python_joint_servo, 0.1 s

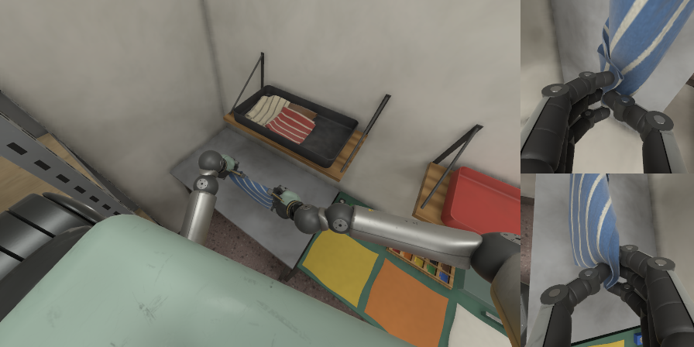R joints 61 25 -103 112 -16 -50 138, 462 104 270, 49 51 -70, 87 -21 45, 0, tips 0 -6 143, 23 5 145, 0 12 147, -23 3 144. L joints -6 -3 14 115 1 -77 -23, 526 343 251, 52 12 -85, -85 16 -50, 0, tips 0 5 142, 23 -2 144, 0 -12 147, -23 -2 144. Torso joints 936. Base. Head 23 54. Camera 121 28 913, 53 22 -81, 39 -92 0
right.servo_j([1.064, 0.439, -1.806, 1.949, -0.282, -0.872, 2.405])
right.gripper.move(0.000)
right.move_thumb(0.000, -0.006, 0.143)
right.move_index(0.023, 0.005, 0.145)
right.move_middle(0.000, 0.012, 0.147)
right.move_ring(-0.023, 0.003, 0.144)
left.servo_j([-0.103, -0.049, 0.247, 2.014, 0.013, -1.343, -0.403])
left.gripper.move(0.000)
left.move_thumb(0.000, 0.005, 0.142)
left.move_index(0.023, -0.002, 0.144)
left.move_middle(0.000, -0.012, 0.147)
left.move_ring(-0.023, -0.002, 0.144)
torso.move(0.936)
base.move(0.000, 0.000, 0.000)
head.move(0.397, 0.950)

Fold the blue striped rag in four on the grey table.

right.servo_j([1.109, 0.392, -1.699, 1.963, -0.602, -0.886, 2.568])
right.move_thumb(0.000, 0.002, 0.139)
right.move_index(0.023, 0.003, 0.144)
right.move_middle(0.000, 0.003, 0.144)
right.move_ring(-0.023, 0.004, 0.144)
left.servo_j([-0.146, -0.034, 0.218, 1.981, 0.039, -1.254, -0.382])
left.move_thumb(0.000, -0.002, 0.139)
left.move_index(0.023, -0.002, 0.143)
left.move_middle(0.000, -0.002, 0.144)
left.move_ring(-0.023, -0.002, 0.145)
head.move(0.395, 0.948)
